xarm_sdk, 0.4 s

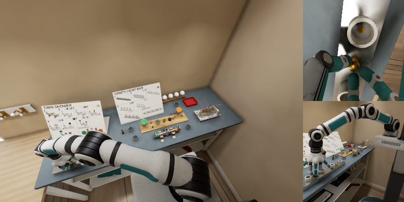R 416 615 53, 0 0 -100, -72 69 0, 18, tips 0 -17 147, 109 -35 132, 10 14 147, -10 14 146, -109 -35 133. Base. Camera 19 167 910, 66 -21 -72, -30 -95 0
arm.set_servo_cartesian([415.6, 614.8, 53.2, -179.7, -0.1, -133.9])
arm.set_gripper_position(95)
arm.move_thumb(0.0, -16.8, 146.7)
arm.move_index(109.5, -35.2, 132.4)
arm.move_middle(9.9, 13.8, 147.1)
arm.move_ring(-9.9, 13.6, 146.4)
arm.move_little(-108.7, -35.2, 133.0)
base.move(0.0, 0.0, 0.0)

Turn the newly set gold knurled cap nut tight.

arm.set_servo_cartesian([415.5, 614.7, 50.2, -180.0, 0.0, -157.9])
arm.set_gripper_position(0)
arm.move_thumb(0.0, -10.5, 144.3)
arm.move_index(111.5, -36.2, 130.4)
arm.move_middle(5.7, 8.3, 144.4)
arm.move_ring(-6.8, 9.1, 144.9)
arm.move_little(-111.2, -36.1, 130.5)
